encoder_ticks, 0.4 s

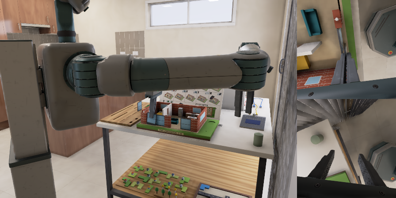R joints 92 38 -84 79 -90 97 -52, 704 -280 178, 0 0 -100, -100 -7 0, 66. L joints 79 38 -86 116 -97 98 22, 512 178 70, -6 10 -99, -83 -56 0, 3. Torso joints 687. Base. Camera -98 -874 478, 47 85 -25, 87 -49 -2
3089,2479,1088,2952,1022,3148,1454,66,2948,2479,1074,3373,949,3160,2298,3,687,0,0,2048

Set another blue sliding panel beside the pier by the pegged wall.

3089,2479,1088,2951,1022,3148,1454,66,2923,2530,1091,3418,912,3101,2288,0,687,0,0,2048
